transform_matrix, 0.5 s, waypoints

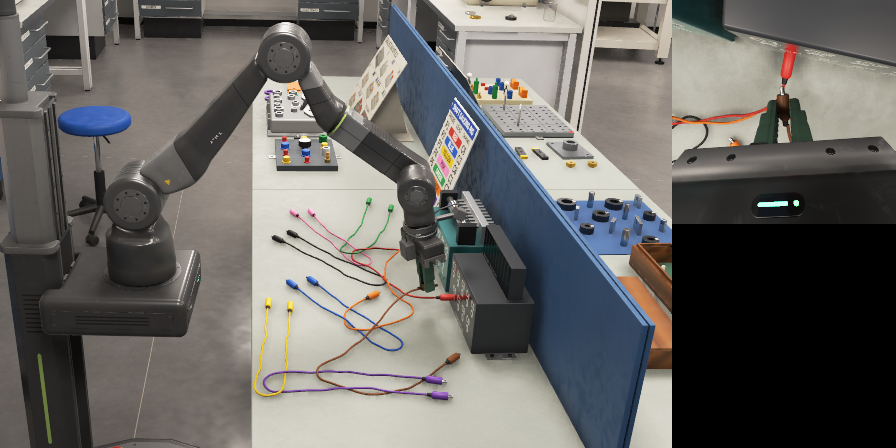R 670 -65 929, 18 6 -98, 35 -94 0, 13. Base. Camera 421 -1662 1786, 3 91 -41, 100 -2 3
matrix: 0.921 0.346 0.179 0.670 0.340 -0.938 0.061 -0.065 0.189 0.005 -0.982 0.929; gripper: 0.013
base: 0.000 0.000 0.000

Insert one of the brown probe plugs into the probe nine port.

matrix: 0.977 0.085 0.197 0.675 0.083 -0.996 0.019 0.060 0.198 -0.002 -0.980 0.921; gripper: 0.000
